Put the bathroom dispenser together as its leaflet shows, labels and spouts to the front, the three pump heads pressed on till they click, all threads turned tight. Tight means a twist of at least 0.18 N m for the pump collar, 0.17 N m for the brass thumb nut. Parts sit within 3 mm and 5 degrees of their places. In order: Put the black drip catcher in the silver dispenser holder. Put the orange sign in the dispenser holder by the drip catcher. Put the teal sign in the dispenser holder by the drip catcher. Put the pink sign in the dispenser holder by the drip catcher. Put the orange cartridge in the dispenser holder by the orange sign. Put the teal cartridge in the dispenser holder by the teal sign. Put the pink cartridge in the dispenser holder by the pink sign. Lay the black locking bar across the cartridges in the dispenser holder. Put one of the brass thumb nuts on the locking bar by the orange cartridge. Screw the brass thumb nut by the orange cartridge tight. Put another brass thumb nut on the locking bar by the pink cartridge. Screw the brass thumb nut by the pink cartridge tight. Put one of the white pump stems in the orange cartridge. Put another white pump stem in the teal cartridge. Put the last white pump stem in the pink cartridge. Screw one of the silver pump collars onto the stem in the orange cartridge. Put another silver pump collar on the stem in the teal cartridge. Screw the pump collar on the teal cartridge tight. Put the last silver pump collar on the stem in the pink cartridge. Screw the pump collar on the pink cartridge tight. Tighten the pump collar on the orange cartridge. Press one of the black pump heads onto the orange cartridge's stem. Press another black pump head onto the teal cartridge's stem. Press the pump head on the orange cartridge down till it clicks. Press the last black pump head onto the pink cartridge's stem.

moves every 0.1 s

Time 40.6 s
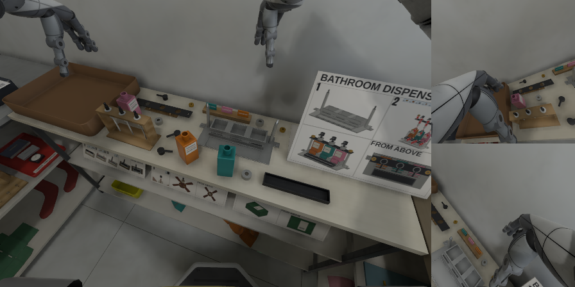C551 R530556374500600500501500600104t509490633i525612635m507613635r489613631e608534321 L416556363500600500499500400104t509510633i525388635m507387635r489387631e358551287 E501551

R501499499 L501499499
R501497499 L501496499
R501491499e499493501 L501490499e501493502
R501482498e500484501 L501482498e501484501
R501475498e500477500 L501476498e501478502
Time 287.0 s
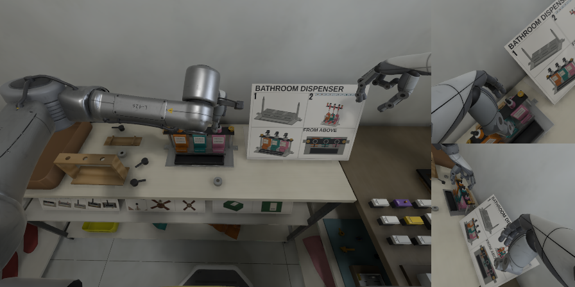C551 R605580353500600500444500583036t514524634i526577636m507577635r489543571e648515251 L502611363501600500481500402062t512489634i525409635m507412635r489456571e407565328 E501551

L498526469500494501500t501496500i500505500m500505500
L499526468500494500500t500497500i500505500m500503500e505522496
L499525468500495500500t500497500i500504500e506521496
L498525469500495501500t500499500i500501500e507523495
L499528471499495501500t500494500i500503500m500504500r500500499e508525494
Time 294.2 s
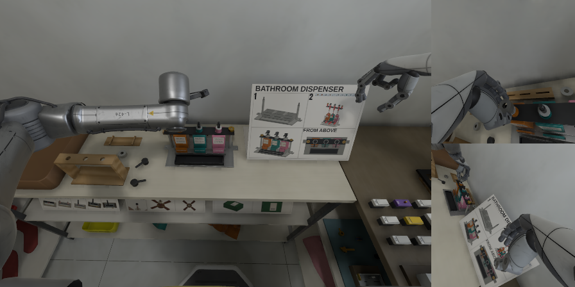C551 R605580353500600500444500583036t514524634i526577636m507577635r489543571e649515251 L464622377500600500548500413026t515472634i526430636m507431635r489454560e393572320 E501551

L499508499501515500500t500490498
L498506499501518500500t501488497
L499507498500518500500t501487497i498507498m500504498
L499506499500519499500t501485497i498508498m500505498e486494492
L499504499500520499500t501485496i498509497
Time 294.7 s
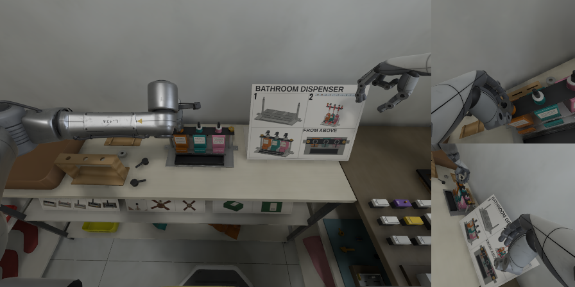C551 R605581353500600500444500583036t514524634i526577636m507577635r489543571e649515251 L464626377499600500515500401025t515472634i526430636m507431635r489454560e387571315 E501551

L498501499500523499500t501485496
L498501499500528499500t501485496
L499501499500530499500t501485497
L499501499500530499500t501485497e485486491
L499501500500530499500t500485497
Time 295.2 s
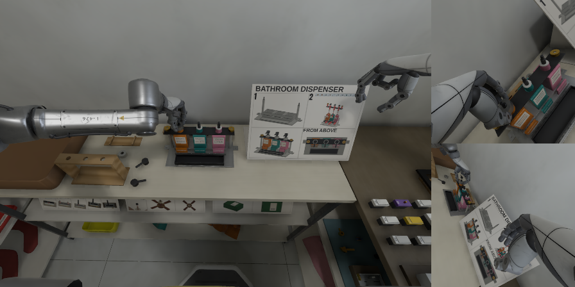C551 R605580353500600500444500583036t514524634i526577636m507577635r489543571e649515251 L464627377499600500464500407025t515472634i525430635m506431635r489454560e378565310 E501551

L499502500500531499500t500485496
L499503499500531499500t500485496
L499503499500530499500t500485496
L499503499500530499500t500484496i499508498
L499504498499530500500t500484496
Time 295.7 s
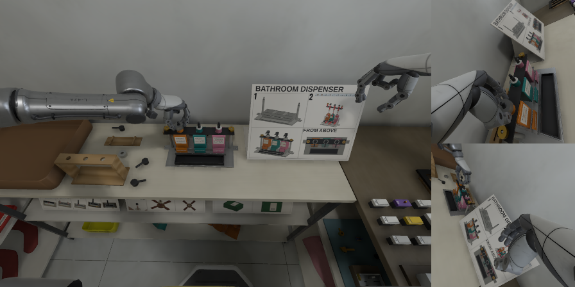C551 R605581353500600500444500583036t514524634i526577636m507577635r489543571e649515251 L464628378500600501420501441025t515472634i525430635m506431635r489454560e376554310 E501551

L499504498499529500500t500485496
L499503498499525500500t500485496
L499502498499515500500t500485496e510493509
L499499498t500487497i499511497m500506498
L499499498t499489497i499510497m500505498
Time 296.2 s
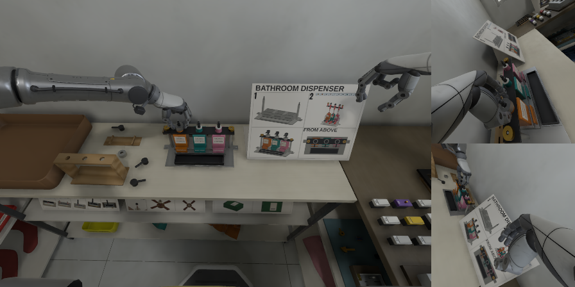C551 R605580353500600500444500583036t514524634i526577636m507577635r489543571e649515251 L464628377500600500406500466025t515471634i526429636m506430635r489454560e380546314 E501551

Lt499492498i499508498m500504499
Lt499493498i499506498m500503499
L499498498t500497500i499502500m500501500
L499497497500498500500t500499500i500499500m500499500
L499497497500494500500t500501500
L499498498500489500500
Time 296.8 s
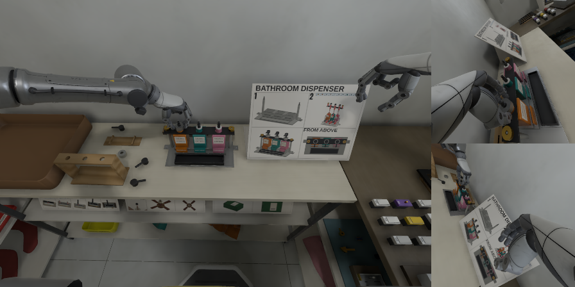C551 R605580353500600500444500583036t514524634i526577636m507577635r489543571e649515250 L464628377500600500407500463029t515472634i527427636m506428636r489454560e379546313 E501551

Re500500504 L499499498500479500500t500501500i500499500m500500499e492520492
L500500498500469500500t500503500i500497500m500498499e488541487
L499501498500462500500i500496500m500497500
L499500499501457500500i500498500m500497500
L500499500502460499500t500500499m500499500
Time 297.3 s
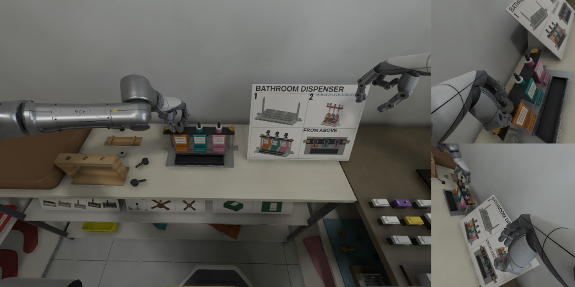C551 R605580353500600500444500583036t514524634i526577636m507577635r489543571e649515251 L464628377500600499449499414035t514475634i527424636m506424635r489454560e376561309 E501551

L501500499502467499500t500499500i500499500r500501501
L492500496501478500500i499499500m500499500r500502505
L479500492t500500501r500501506
L484500490r500501506
L504501489i499505499r500501505
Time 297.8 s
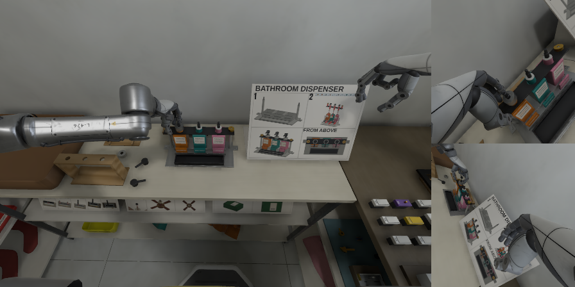C551 R605580353500600500444500583036t514524634i526577636m507577635r489543571e649515251 L459628374500600500473501404040t514475634i526415637m506424635r489456567e374568305 E501551

L522500489i499509498
L530500488i500513498
L525500499i499514498m501504499
L512500518m501510498
L493499526500500500500i500499500m501508498
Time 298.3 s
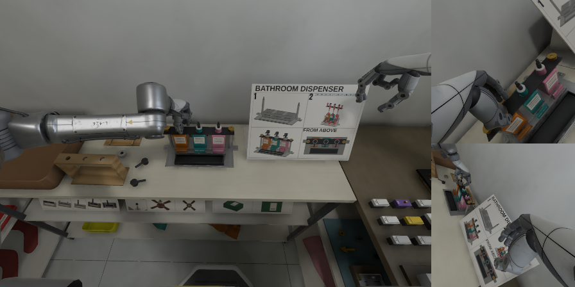C551 R605580353500600500444500583036t514524634i526577636m507577635r489543571e648515251 L469629376500600500473500404034t514475634i525428634m507423635r489456569e381571311 E501551

L477500519i500496501m500502500r500500501
L468500502m500499500
L471500484t502491499e477493481
L489500476e486496488
L511499481t500499499r500500501
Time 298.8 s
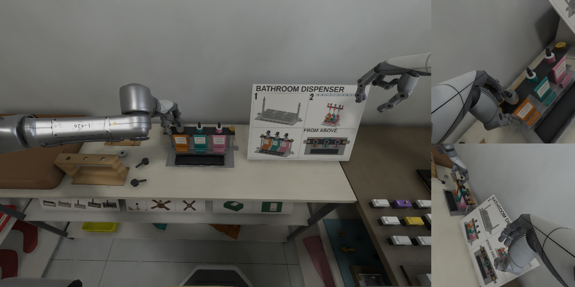C551 R605580353500600500444500583036t514524634i526577636m507577635r489543571e649515251 L458629375500600501473501404037t514475634i525420636m507424635r489456570e374568305 E501551

L526500487t500501500
L533500488i501510499
L526500499i501514499m501503500
L512500518i500507499m501510499
L493499526i501500500m500508499
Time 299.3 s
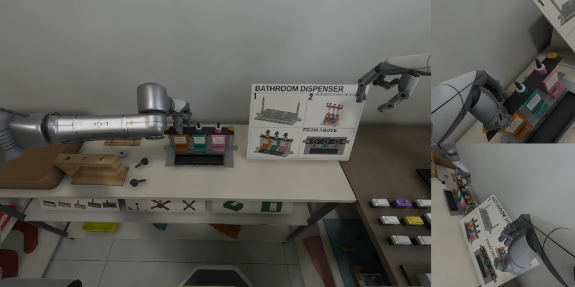C551 R605580353500600500444500583036t514524634i526577636m507577635r489543571e648515251 L468629378500600500473500404035t514476634i526426635m507423635r489456571e381572312 E501551

L477500519i500497500m500502500
L469500502m500499500e482491487
L471500484t502491499
L481500478
Lt500499500
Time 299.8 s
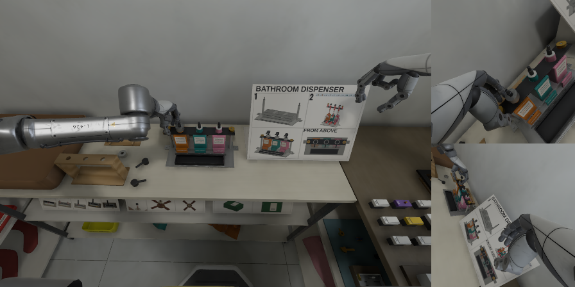C551 R605581353500600499444500583036t514524634i526577636m507577635r489543571e649515251 L457630375500600500473500404037t514475634i526421636m507424635r489456571e374569304 E501551

hold
L501500498i500505500
Li500506499
L507499496i500506499
L519500492i500507499
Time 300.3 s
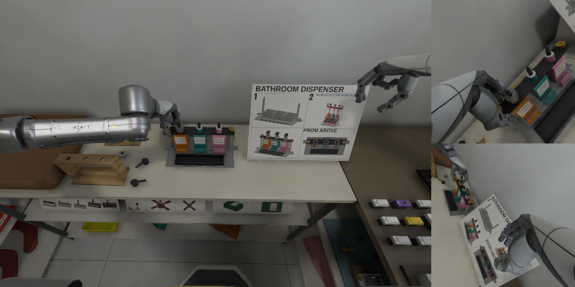C551 R605581353500600500444500583036t514524634i526577636m507577635r489543571e649515251 L458629374500600501474500403038t514475634i524419636m507423635r489456571e374569304 E501551

L528500489
L533500487i501512499
L525500499i500516498
L512500518m501511498e517499515
L493500526i500498500m500508498e508493509
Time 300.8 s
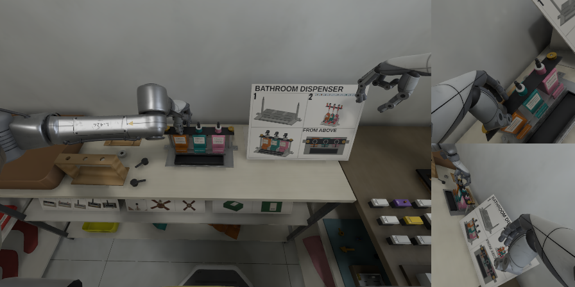C551 R605580353500600500444500583036t514524634i526577636m507577635r489543571e648515251 L468629378500600500473500404033t514475634i526429634m507424635r489456571e381572312 E501551

L477500520i500495501m500502500
L468499503i500495501m500499500
L471500484t502491499
L489500476
L511499481t500499500
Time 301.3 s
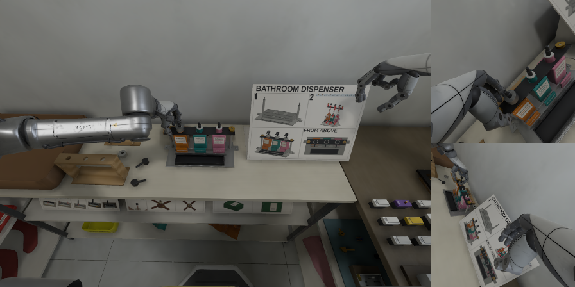C551 R605580353500600500444500583036t514524634i526577636m507577635r489543571e649515251 L459630374500600501474501404038t514474634i525417636m507424635r489456571e375569305 E501551

L526500487
L532500488i501511498
L525500499i500514498e518503515
L512500518i500506499m501511498
L493499526i500499500m500508498
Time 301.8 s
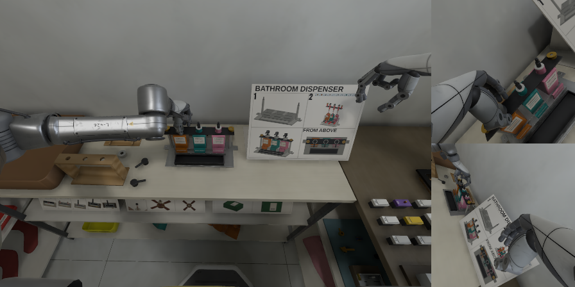C551 R605580353500600500444500583036t514524634i526577636m507577635r489543571e648515251 L468630378500600500473500404034t514475634i526426635m507424635r489456571e381572311 E501551

L477500520i500497501m500502500
L469499503m500499501
L471500484t501491499
L488500476
L511499482t500499500m500499500
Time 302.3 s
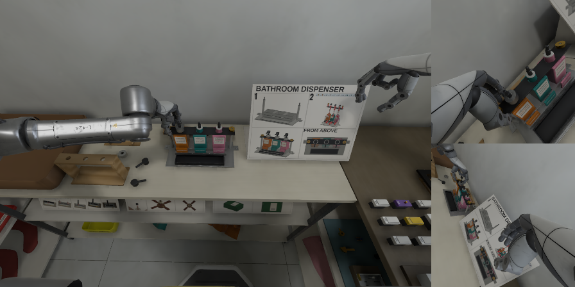C551 R605580353500600500444500583036t514524634i526577636m507577635r489543571e649515251 L459630374500600501474501404038t515474634i525417636m507424636r489456571e375570305 E501551

L526499487t500501500e514505512
L533499488i501510499
L528499499i501514498
L520499516i500514498
L497498525i500503499m502509498
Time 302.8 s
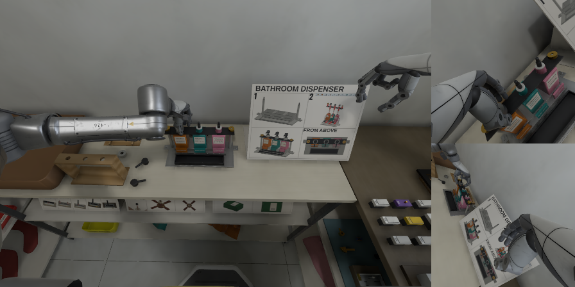C551 R605580353500600500444500583036t514524634i526577636m507577635r489543571e649515250 L469630376500600500474500404035t514475634i526426635m507422636r489456571e382572311 E501551

L478499519i500498500m500502499
L477499505i500496501
L489499492t501492500
L502500487t501492499
Lt500497500
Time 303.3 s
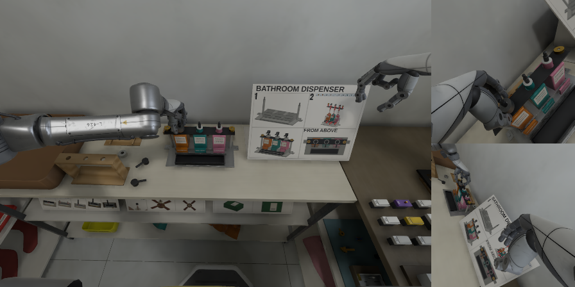C551 R605580353500600500444500583036t514524634i526577636m507577635r489543571e649515251 L464630377500600500473500404035t514475634i526423636m507424635r489456571e379571309 E501551

Lt500500499
L501498498t500501500
Li500501500
Lt500497501i500504500m500503501
Li500505500m500504501
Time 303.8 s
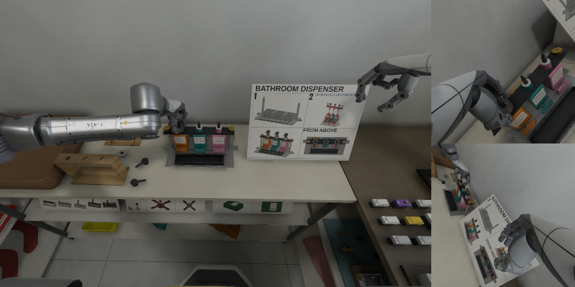C551 R605580353500600500444500583036t514524634i526577636m507577635r489543571e649515251 L464630377500600500473500404032t515473634i526426636m507425636r489456571e379571309 E501551

Lt501496500i500506500m500505500
Lt501495500i500505500m500506500
Lt501491498i499504499m500504498
Lt502479494i498509497m500509496r500500497
Lt503469489i498514495m499514494
Lt503473490m499513494r500500497
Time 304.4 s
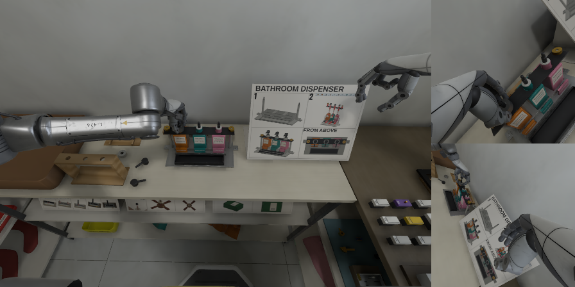C551 R605580353500600500444500583036t514524634i526577636m507577635r489543571e649515251 L464630377500600500473500404025t515469634i526429635m506429635r489456569e379571309 E501551

L499499499t502473491i498515496m500514495r500500497
Lt502474491i498514496m500513495r500500497
Lt502474491r500500497
Lt502476492i498513496m500512496r500499497
Lt501478493i498511496m500510496r500499497
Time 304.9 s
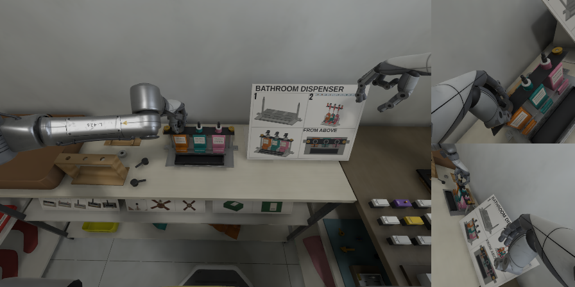C551 R605580353500600500444500583036t514524634i526577636m507577635r489543571e649515251 L464630377500600500473500404024t515469634i526430636m506429635r489456565e379571309 E501551

L499499499500510500500t501480494i498511497r500499497e497491500
L500499499500526500500t501480494i498510497
L499500498500536500500t501480494m500509497r500499498
L499499498500539499500t501480494
L500499498499540499500t501480494i498512497r500499499
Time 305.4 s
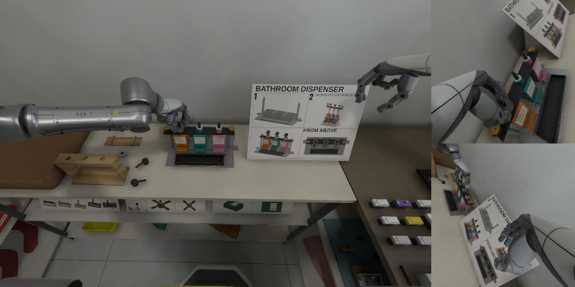C551 R605580353500600500444500583036t514524634i526577636m507577635r489543571e649515251 L464630377499600500439500421024t515469634i526428636m506429635r489454561e376562309 E501551

L500499497499540500500t501479494i498514496m500509497
L500498498500529499500t501479493m501510496
L501498497500514499500t501479493
Lt501479494i498515496m501507497
Lt500480494
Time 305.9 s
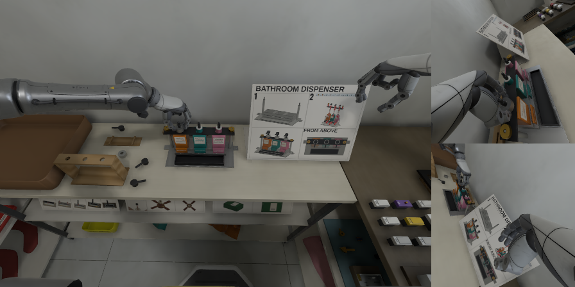C551 R605581353500600499444500583036t514524634i526577636m507577635r489543571e649515250 L464630377500600500409500458023t515468634i526427636m506431635r489454560e378551311 E501551

Lt500482494i498514496
Lt500491498i499507498m500503499
L501499496t500501500i500501500m501500500
L501498497i500499500m500499500
hold
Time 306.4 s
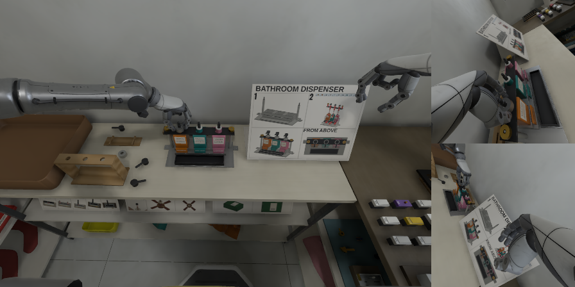C551 R605580353500600500444500583036t514524634i526577636m507577635r489543571e649515250 L464630377500600500409500458027t515471634i526426636m506429635r489454560e378551312 E501551

Lt500500499i500499500m500500499
L500498498t500501500i500498500m500499500
Lt499504500i500495500m501495500r500501501
L499497499t499505500i500497500m501494500r500502505
L499495499r500502508
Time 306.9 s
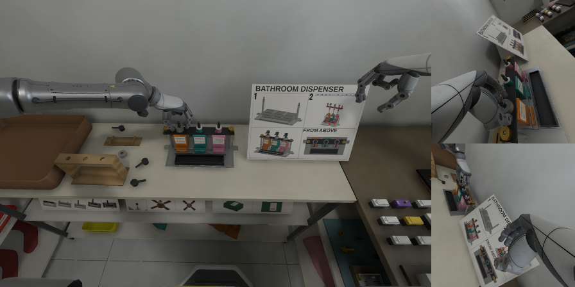C551 R605580353500600500444500583036t514524634i526577636m507577635r489543571e649515251 L464629377500600500409500459036t514475634i526422636m506424635r489455562e378551312 E501551

L499494499t500501500m500499500r500501508
L499495499i500501499r500501505
Lm500501500r500500503
Lr500500502
hold
Lt500501500m500499500
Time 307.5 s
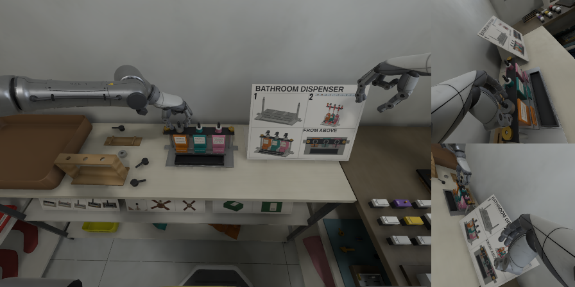C551 R605581353500600500444500583036t514524634i526577636m507577635r489543571e649515251 L464628377500600500409500459037t514476634i526423635m506423635r489456571e378550312 E501551

L500491498t499504500i500496500m500496500e502494502
L500479498m500495500e500486501
L492467498e494481495
L481460496e488477488
L468472494500499500500i500499500
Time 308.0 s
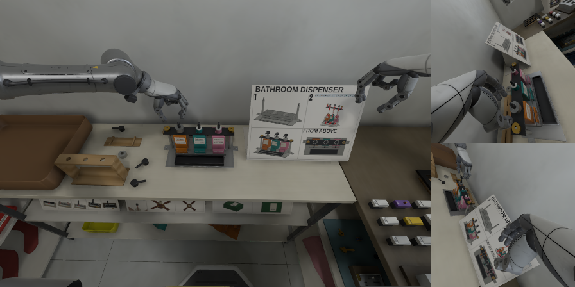C551 R605581353500600500444500583036t514524634i526577636m507577635r489543571e649515251 L460616376500600500409500459045t514480634i526419635m506418635r489456571e374542309 E501551

L456497492500498500500
L451516492499498500500
L452528492499498500500
L454532492e486509483
L456533492500498500500
